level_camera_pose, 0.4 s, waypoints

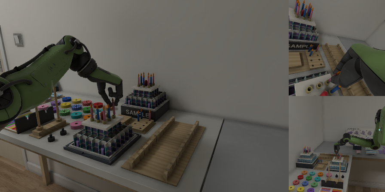R -108 224 648, 8 99 10, 94 -11 31, 0, tips 15 37 124, 16 56 126, 7 44 66, -10 42 58. Base. Camera 367, 0 29 96, 100 0 0
R473556412508599510594489531000t500500500i500500500m500500500r500500500 B500500500

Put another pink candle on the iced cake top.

R473559412508599510594489531000t500505499i501494498
